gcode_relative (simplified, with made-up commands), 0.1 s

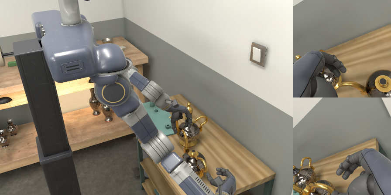R 427 -270 142, 2 97 -26, 100 -3 -1, 30, tips 15 24 125, 24 69 126, 6 69 125, -10 40 66, -22 39 60. L 417 -36 219, 4 -16 -99, -98 -22 0, 56, tips 15 -11 124, 24 -82 126, 6 -82 126, -10 -40 66, -22 -39 59. Base. Camera -113 -956 969, 33 81 -49, 91 -40 -6

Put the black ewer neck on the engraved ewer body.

T1 G91 G1 X0.0 Y0.0 Z0.0 A0.0 B0.0 C0.0 S30.0
T2 G91 G1 X-2.0 Y22.2 Z-0.6 A0.5 B0.3 C1.8 S55.2
